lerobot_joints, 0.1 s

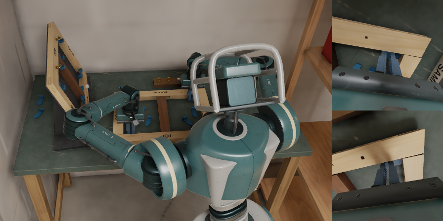R joints 92 33 -106 72 -84 76 60, 563 -222 20, 0 0 -100, -38 -92 0, 8. L joints 93 32 -106 95 -89 75 -140, 476 129 19, 0 1 -100, 39 92 1, 8. Torso joints 382. Base. Camera -547 548 1149, 64 -37 -67, -47 -88 4
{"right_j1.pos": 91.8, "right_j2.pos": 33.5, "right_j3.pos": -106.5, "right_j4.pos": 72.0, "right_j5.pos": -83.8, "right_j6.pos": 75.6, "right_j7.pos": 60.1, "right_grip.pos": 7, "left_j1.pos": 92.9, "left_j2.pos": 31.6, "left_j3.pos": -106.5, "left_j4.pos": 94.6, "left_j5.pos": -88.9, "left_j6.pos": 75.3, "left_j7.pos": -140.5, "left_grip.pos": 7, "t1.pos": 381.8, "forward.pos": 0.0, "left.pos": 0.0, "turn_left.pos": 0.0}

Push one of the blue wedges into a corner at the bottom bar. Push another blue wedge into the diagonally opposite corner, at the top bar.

{"right_j1.pos": 91.9, "right_j2.pos": 34.4, "right_j3.pos": -106.6, "right_j4.pos": 72.7, "right_j5.pos": -83.9, "right_j6.pos": 75.6, "right_j7.pos": 59.9, "right_grip.pos": 0, "left_j1.pos": 92.8, "left_j2.pos": 32.0, "left_j3.pos": -106.6, "left_j4.pos": 94.5, "left_j5.pos": -89.0, "left_j6.pos": 75.2, "left_j7.pos": -141.0, "left_grip.pos": 0, "t1.pos": 381.8, "forward.pos": 0.1, "left.pos": 0.0, "turn_left.pos": 0.0}
